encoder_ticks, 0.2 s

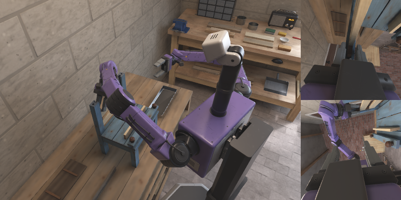R joints 94 58 80 90 27 -76 15, 528 -124 410, -9 100 0, 0 0 -100, 66. L joints 129 16 39 71 -17 -124 5, 558 261 349, -19 51 -84, -94 -34 0, 28. Torso joints 780. Base. Camera -212 657 1196, 51 -51 -69, -70 -71 0
3122,2713,2962,3071,2350,1185,2215,66,3514,2225,2494,2860,1849,633,2110,28,780,0,0,2048

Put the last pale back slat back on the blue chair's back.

3122,2713,2962,3071,2350,1185,2215,66,3515,2222,2495,2854,1855,629,2110,28,780,0,0,2048
